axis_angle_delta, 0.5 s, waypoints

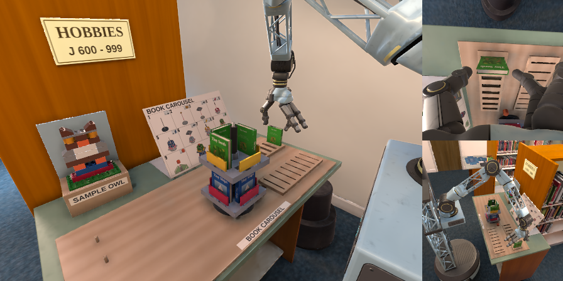R 583 -436 127, 0 1 -100, -99 12 0, 88, tips 0 -57 176, 30 125 157, 0 54 178, -30 124 157. Camera 182 450 499, 62 -66 -43, -74 -67 -5

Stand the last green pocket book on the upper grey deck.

position: 0.0 0.0 -1.5; rotation: -0.69 -0.72 -0.06 0.1; gripper: 5.9; thumb: 0.0 0.9 0.0; index: 0.0 -0.2 0.2; middle: 0.0 -1.3 -0.1; ring: 0.0 -0.2 0.1
